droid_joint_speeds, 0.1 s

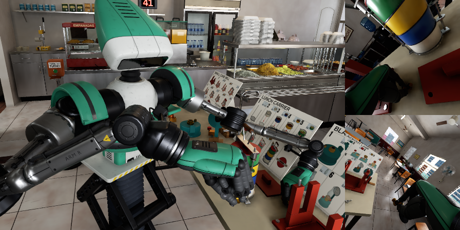R joints 67 65 -38 111 82 -57 6, 542 -198 357, 35 24 -90, 74 52 43, 0, tips 15 38 124, 16 54 125, 6 44 68, -10 41 60, -21 40 55. L joints 52 43 -38 52 97 -97 -114, 509 331 17, 9 -13 -99, 32 94 -10, 0, tips 15 -40 124, 16 -55 126, 6 -44 68, -10 -40 60, -21 -39 54. Torso joints 294. Base. Camera 698 -556 646, -61 71 -35, 75 66 2

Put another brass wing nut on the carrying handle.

[0.00, 0.00, 0.00, 0.00, 0.00, 0.00, 0.00, 1.00, 0.000, 0.000, 0.000, 0.000, 0.000, 0.000, 0.000, 0.000, 0.000, 0.000, 0.000, 0.000, 0.000, 0.000, 0.000, 0.03, 0.04, 0.03, 0.10, 0.02, -0.06, 0.10, 1.00, 0.000, 0.000, 0.000, 0.000, 0.000, 0.000, 0.000, 0.000, -0.009, 0.000, 0.000, 0.000, 0.000, 0.000, 0.000, 0.000, 0.000, 0.000, 0.00]
